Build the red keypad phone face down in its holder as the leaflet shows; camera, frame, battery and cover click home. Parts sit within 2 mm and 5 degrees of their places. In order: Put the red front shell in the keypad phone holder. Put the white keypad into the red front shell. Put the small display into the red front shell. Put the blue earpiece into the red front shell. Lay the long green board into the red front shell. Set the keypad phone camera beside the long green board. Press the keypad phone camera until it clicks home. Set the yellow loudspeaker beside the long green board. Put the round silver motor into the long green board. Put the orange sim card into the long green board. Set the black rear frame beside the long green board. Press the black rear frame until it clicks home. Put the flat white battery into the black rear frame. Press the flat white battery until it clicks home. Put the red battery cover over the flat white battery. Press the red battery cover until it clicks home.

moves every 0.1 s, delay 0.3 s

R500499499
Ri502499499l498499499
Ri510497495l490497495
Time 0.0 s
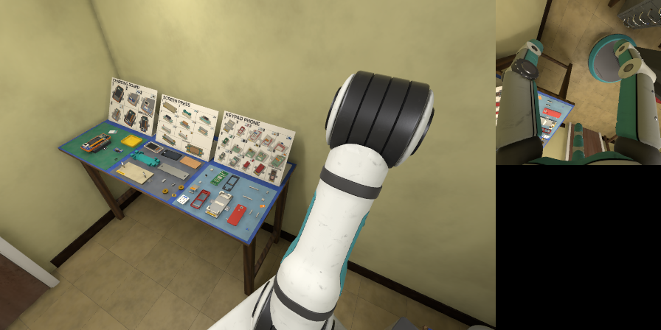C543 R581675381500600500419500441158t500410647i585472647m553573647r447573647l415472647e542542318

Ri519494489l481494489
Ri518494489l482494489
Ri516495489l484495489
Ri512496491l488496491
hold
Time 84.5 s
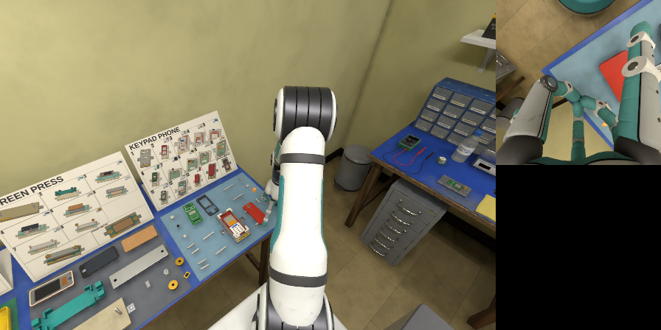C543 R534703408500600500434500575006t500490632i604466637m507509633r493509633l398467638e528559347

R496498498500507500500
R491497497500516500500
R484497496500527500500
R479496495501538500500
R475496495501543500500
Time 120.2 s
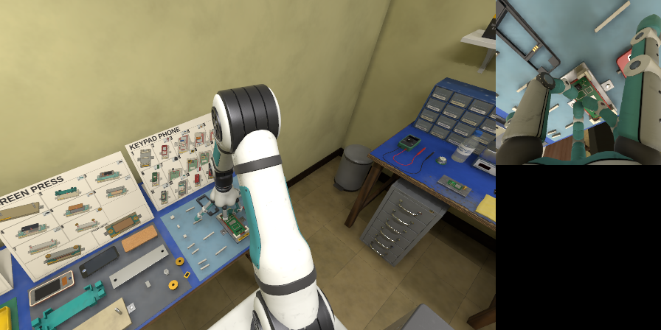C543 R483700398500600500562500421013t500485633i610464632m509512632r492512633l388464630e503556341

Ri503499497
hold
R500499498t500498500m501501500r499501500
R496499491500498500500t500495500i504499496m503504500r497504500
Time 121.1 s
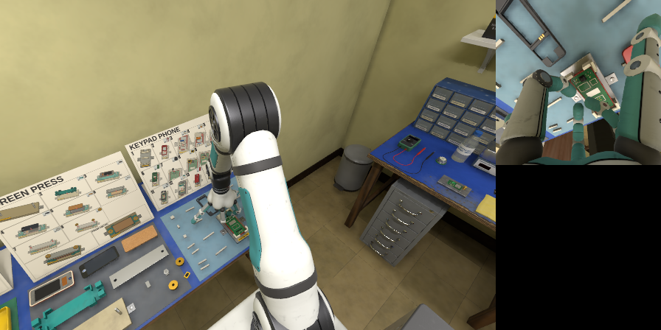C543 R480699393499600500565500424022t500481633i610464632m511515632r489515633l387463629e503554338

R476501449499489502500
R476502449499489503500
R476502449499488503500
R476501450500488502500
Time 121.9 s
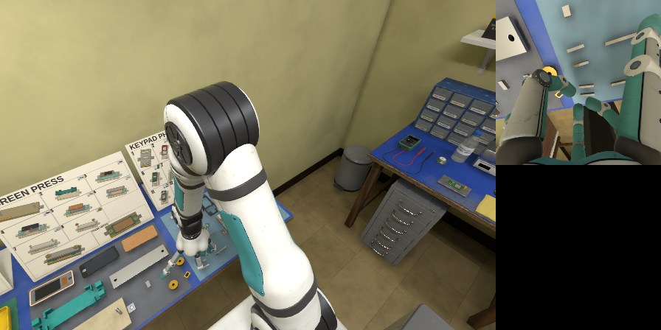C543 R458701350495600499587504450023t500480633i610464632m512516632r488516633l387463629e492546320

R498502493
R500504498
R500503500
R501501500
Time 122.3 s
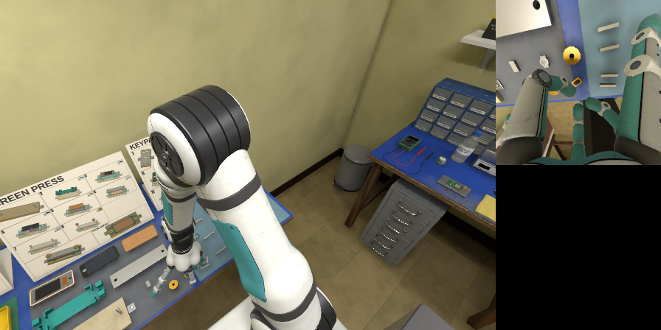C543 R454701341492600498590506457023t500480633i610464632m512516632r488516633l387463629e489546315

R501500500
hold
R501500500
hold
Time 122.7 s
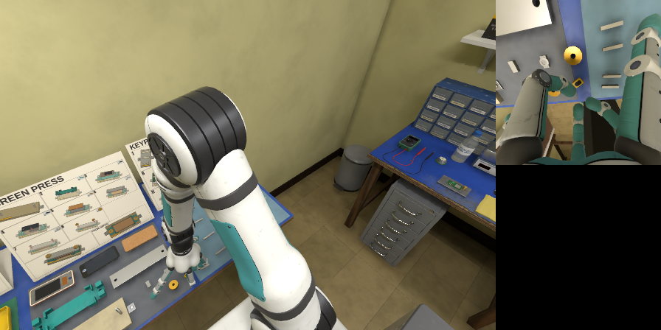C543 R453703341492600498590506457023t500480633i610464632m512516632r488516633l387463629e488546316

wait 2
R500508500503499498500
R499517500505499497500
R498519499504500498500
R499516500
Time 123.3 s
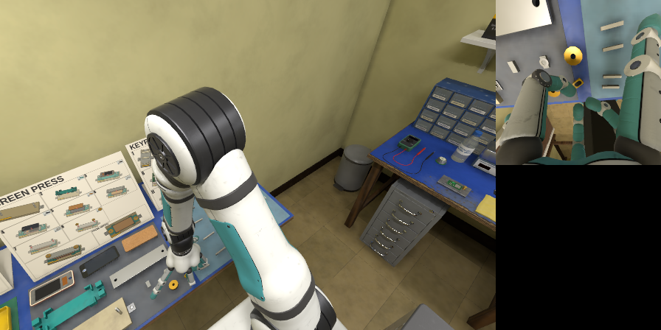C543 R453703341493600498590506457023t500480633i610464632m512516632r488516633l387463629e488547316

R501512500
R502507500
R501503500
R501501500
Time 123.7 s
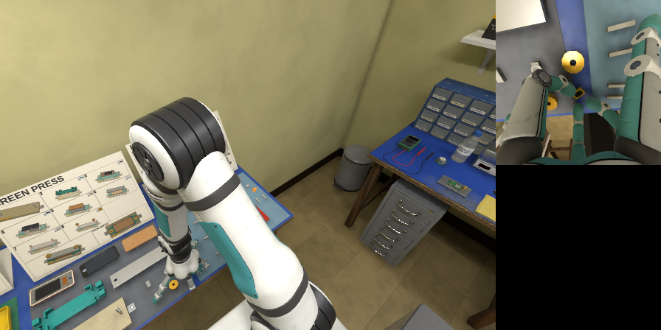C543 R452711341496600503590505457023t500480633i610464632m512516632r488516633l387463629e481552319

hold
hold
hold
Rt500504500i502499497m498497500r502497500
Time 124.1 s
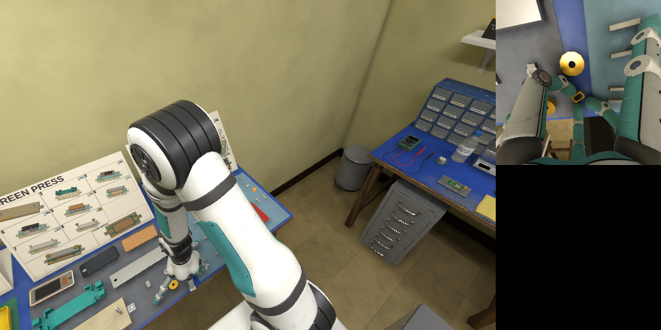C543 R452713341495600503590505457023t500480633i610464632m512516632r488516633l387463629e479553320

Rt500505500m497496500r503496500
Rt500505500r503496500
Rt500505500m497496500r503496500
Rt500505500m497496500r503496500
Rt500500499m499498500r500500499
Rt500502497i503499497m499498497r502497497l502501502
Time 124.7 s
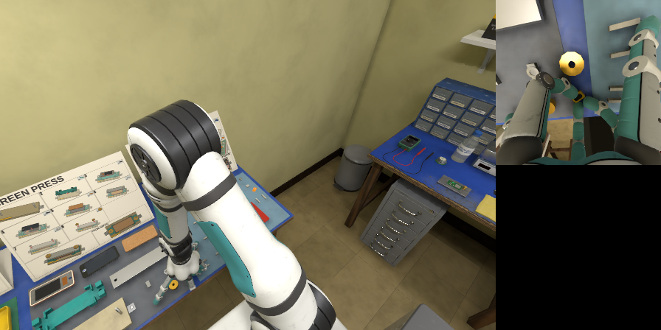C543 R452713341495600503590505457014t500485633i609465633m509512633r491512633l387463629e479553320

Ri501500499l506502505
R501499500t500502499i499500500
R501496500l506502505
R501492500i501500499m499498499r501498499l505502504
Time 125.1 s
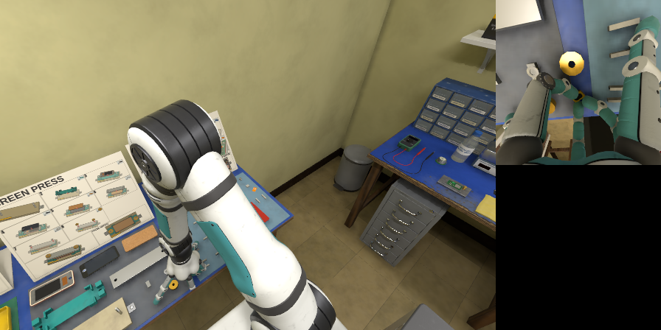C543 R452713341495600503590505457013t500486632i608465633m509512633r492512633l388464630e479553320

R501489500
R501486500t500503498i503499498l504501503
R502482499
R501482500
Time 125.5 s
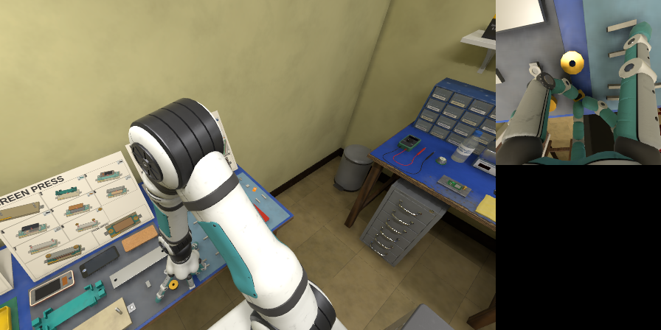C543 R452711341495600503590505457012t500486633i604466637m509512632r492511633l395466636e481552319

R501486500
R501492500
R501496500
hold
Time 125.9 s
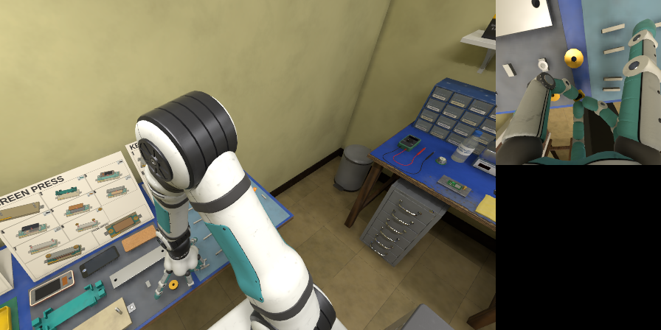C543 R452704341495600503590505457012t500486633i606465635m508512633r492512633l398467638e485548316

hold
hold
R505494506500502500500
R510489514499504500500
R518487527499507499500
